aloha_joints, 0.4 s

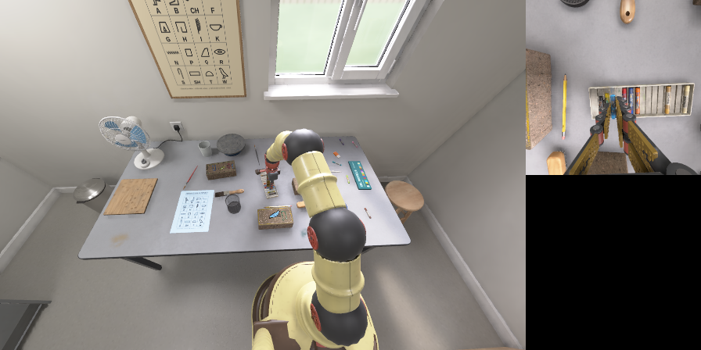R joints -9 38 32 74 0 36 89, 664 107 58, 0 0 -100, 98 18 0, 10. Torso joints 249. Base. Head -3 53. Camera 55 190 992, 60 -3 -80, -5 -100 0
[-0.166, 0.668, 0.563, 1.288, 0.004, 0.621, 1.554, 0.07, 0.249, 0.000, 0.000, 0.000, -0.050, 0.921]

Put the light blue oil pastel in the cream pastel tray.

[-0.163, 0.667, 0.562, 1.289, 0.002, 0.623, 1.553, 0.05, 0.249, 0.000, 0.000, 0.000, -0.050, 0.921]
